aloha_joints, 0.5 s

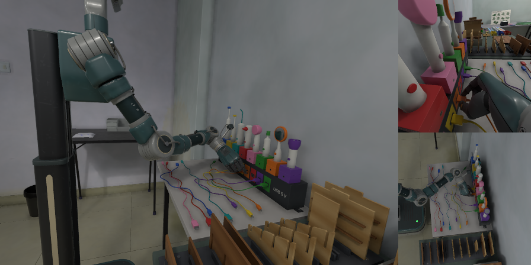R joints 31 3 -36 70 -33 -92 141, 641 -125 53, 65 -9 -76, -13 -99 0, 2, tips 13 36 123, 15 61 126, 7 45 63, -10 43 56, -22 41 51. Torso joints 771. Base. Camera 154 -820 355, 35 92 -17, 94 -34 6
[0.533, 0.046, -0.635, 1.219, -0.584, -1.608, 2.469, 0.02, 0.013, 0.036, 0.123, 0.015, 0.061, 0.126, 0.007, 0.045, 0.063, -0.010, 0.043, 0.056, -0.022, 0.041, 0.051, 0.771, 0.000, 0.000, 0.000]

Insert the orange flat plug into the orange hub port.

[0.541, 0.044, -0.634, 1.207, -0.586, -1.590, 2.473, 0.00, 0.014, 0.049, 0.118, 0.018, 0.044, 0.120, 0.007, 0.045, 0.064, -0.010, 0.043, 0.057, -0.021, 0.042, 0.052, 0.771, 0.000, 0.000, 0.001]
